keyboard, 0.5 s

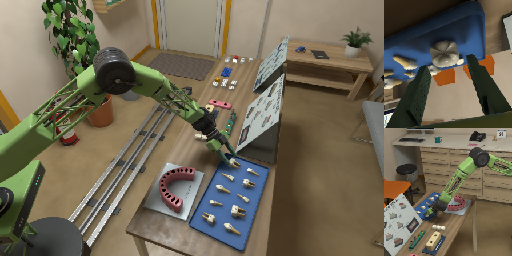R 193 871 728, 61 64 -47, 62 0 79, 52. Base. Camera 913, 0 68 74, 100 0 0

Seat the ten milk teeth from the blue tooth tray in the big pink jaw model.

> d4 f24 s3
